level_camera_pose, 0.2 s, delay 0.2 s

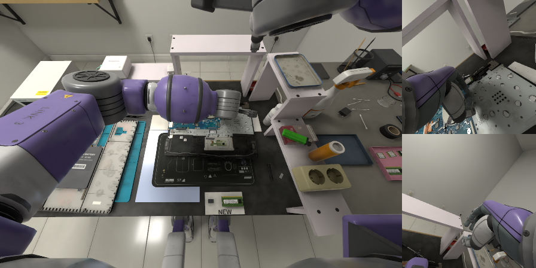R 124 163 316, 16 91 38, 34 -42 84, 24, tips 15 28 124, 24 67 125, 6 66 125, -10 40 66. L 93 469 339, 1 100 4, -10 4 -99, 5, tips 17 -33 106, 18 -61 108, 6 -43 74, -10 -40 66. Base. Head 0 63. Camera 500, 0 89 46, 100 0 0
R531541329516591538534458584024t500500500i500500500m500500500r500500500 L523617335501600504490504401005t500500500i500500500m500500500r500500500 B500500500 E500500

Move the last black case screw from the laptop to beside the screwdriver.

L524619333500600504492504400005r500500499 E500499
